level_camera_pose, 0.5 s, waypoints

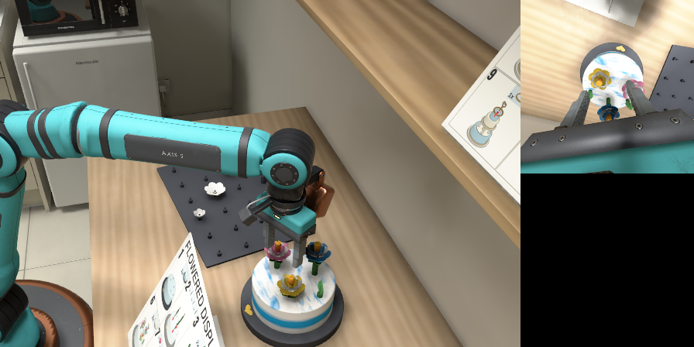R 56 768 750, 0 100 0, -72 0 69, 63. Camera 982, 1 61 79, 100 -1 0
R514692437500600500428500569063

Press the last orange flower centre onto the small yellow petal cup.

R491687449500600500428500569110
